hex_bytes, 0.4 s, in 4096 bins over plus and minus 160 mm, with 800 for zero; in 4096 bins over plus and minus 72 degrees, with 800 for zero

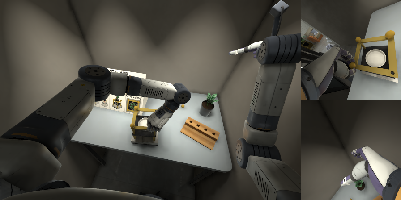R 386 248 486, -20 57 80, 97 0 24, 96, tips 15 -12 123, 21 106 124, 4 106 125, -13 107 122, -28 104 102. L 25 559 317, 0 100 0, 85 0 53, 20, tips 15 -28 124, 24 -63 126, 6 -63 126, -10 -42 59, -22 -40 54. Base. Camera 1569, 0 75 66, 100 0 0

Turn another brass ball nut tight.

80080080080080080000080080080080080080080080080080080080080080080080D80180B802808406AE57FF83A8047F47C18018017AC80480180E8347FE80081C800800800
